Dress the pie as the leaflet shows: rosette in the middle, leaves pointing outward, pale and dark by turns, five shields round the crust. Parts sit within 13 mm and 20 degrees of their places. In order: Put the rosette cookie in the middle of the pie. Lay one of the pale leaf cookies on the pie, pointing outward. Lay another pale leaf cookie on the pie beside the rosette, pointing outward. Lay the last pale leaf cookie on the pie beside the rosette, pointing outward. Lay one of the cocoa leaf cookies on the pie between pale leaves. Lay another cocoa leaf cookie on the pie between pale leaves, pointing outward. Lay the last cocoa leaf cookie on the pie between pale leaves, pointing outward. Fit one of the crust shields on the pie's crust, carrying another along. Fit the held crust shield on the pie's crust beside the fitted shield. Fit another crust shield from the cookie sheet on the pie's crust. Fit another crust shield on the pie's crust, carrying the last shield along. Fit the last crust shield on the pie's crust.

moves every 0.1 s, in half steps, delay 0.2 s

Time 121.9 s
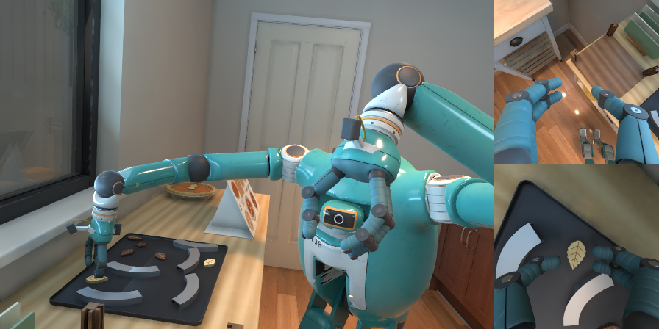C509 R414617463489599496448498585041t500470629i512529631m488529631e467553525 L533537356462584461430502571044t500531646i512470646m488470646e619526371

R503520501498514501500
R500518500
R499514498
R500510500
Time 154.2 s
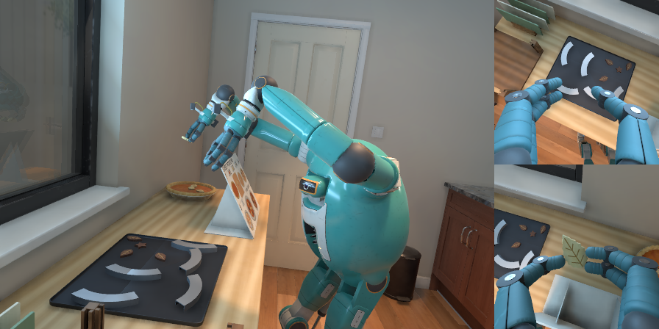C509 R449540591447584487474498597026t500476630i512520631m488518630e508521660 L482537474448584483471502596044t500531646i512470646m488470646e566526446

B499474514
B499477512
B499481510
B499485508
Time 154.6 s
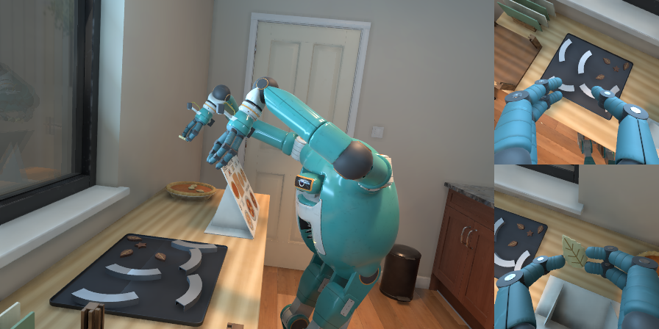C509 R445540596448584485469498595026t500476630i512520631m488518630e501521668 L484537481449584480466502594044t500531646i512470646m488470646e569526457

B500489506
B500494503
hold
hold
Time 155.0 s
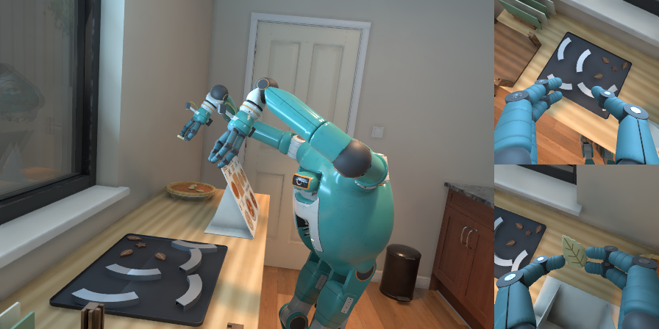C509 R443540599448584483467498594026t500476630i512520631m488518630e497521673 L485537484450584479464502593044t500531646i512470646m488470646e570526463

hold
R500500500
hold
hold
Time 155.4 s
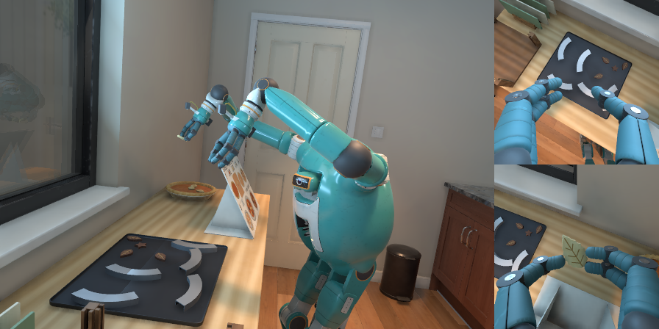C509 R443540598448584483467498594026t500476630i512520631m488518630e496521673 L485537484450584479464502593044t500531646i512470646m488470646e570526463

hold
R495502538501504496500
R488504578502508491500
R484508600501508490500
